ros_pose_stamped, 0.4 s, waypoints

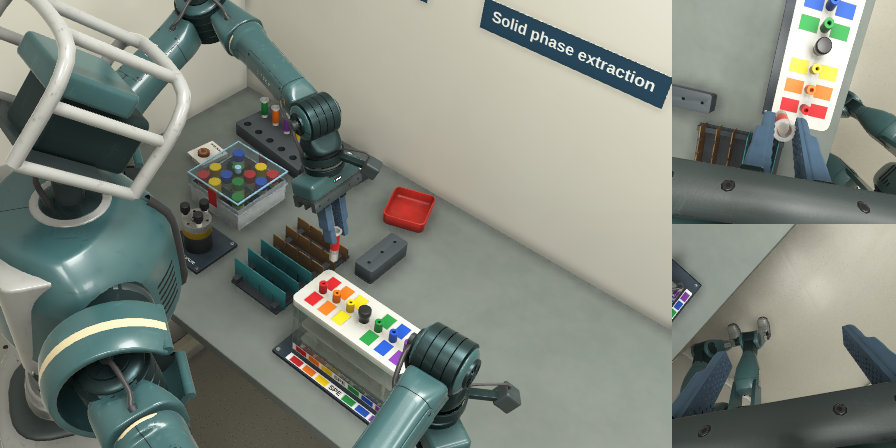R 381 -380 276, 0 0 -100, 0 -100 0, 110. L 420 64 252, 13 -22 -97, -86 -51 0, 18. Base. Camera 59 -855 1188, 27 68 -68, 95 -32 6
right_pose: {position: {x: 0.3814, y: -0.3805, z: 0.2761}, orientation: {x: 1.000, y: 0.000, z: 0.001, w: 0.002}}
right_gripper: {position: 0.1100}
left_pose: {position: {x: 0.4200, y: 0.0639, z: 0.2519}, orientation: {x: 0.863, y: -0.489, z: 0.114, w: 0.065}}
left_gripper: {position: 0.0184}
base: {forward: 0.0000, left: 0.0000, turn_left: 0.000}

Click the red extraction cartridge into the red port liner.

right_pose: {position: {x: 0.3815, y: -0.3804, z: 0.2766}, orientation: {x: 1.000, y: 0.000, z: 0.001, w: 0.002}}
left_pose: {position: {x: 0.3955, y: 0.0375, z: 0.2452}, orientation: {x: 0.860, y: -0.493, z: 0.114, w: 0.066}}
left_gripper: {position: 0.0000}
base: {forward: 0.0001, left: -0.0001, turn_left: 0.000}
